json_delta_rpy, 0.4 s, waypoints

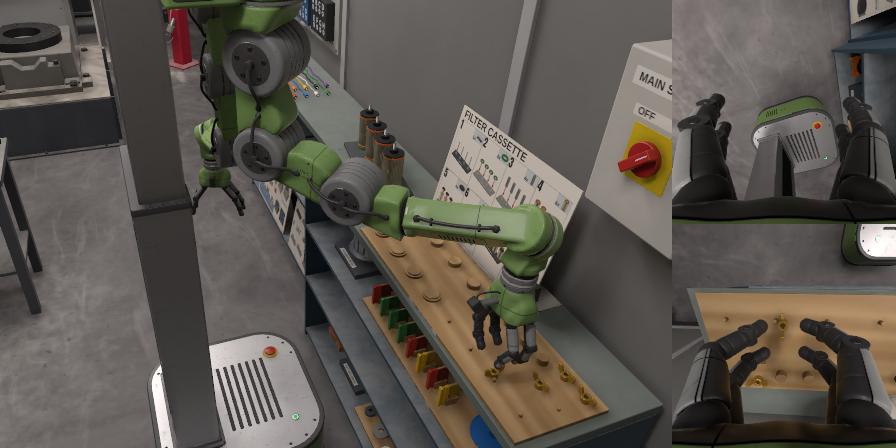R 403 -538 833, -6 -5 -100, -4 100 -5, 35, tips 18 -25 147, 18 26 147, -18 25 147, -18 -25 146. L 74 432 607, 0 0 -100, 93 -36 0, 126, tips 18 74 147, 18 -74 147, -18 -74 147, -18 74 147. Base. Camera -165 -1128 1622, 31 76 -57, 93 -36 3

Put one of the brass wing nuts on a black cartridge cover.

{"right": {"position": {"x": -0.7, "y": -5.1, "z": -0.9}, "rotation": {"roll": -0.5, "pitch": -0.2, "yaw": 0.0}, "grip": 0.27, "thumb": {"thumb_x": 0.0, "thumb_y": -0.2, "thumb_z": 0.5}, "index": {"index_x": 0.0, "index_y": 0.3, "index_z": 0.1}, "middle": {"middle_x": 0.0, "middle_y": -0.3, "middle_z": 0.2}, "ring": {"ring_x": 0.0, "ring_y": 0.6, "ring_z": 0.1}}, "left": {"position": {"x": -0.1, "y": 0.4, "z": -0.2}, "rotation": {"roll": -0.1, "pitch": 0.0, "yaw": 0.0}}}
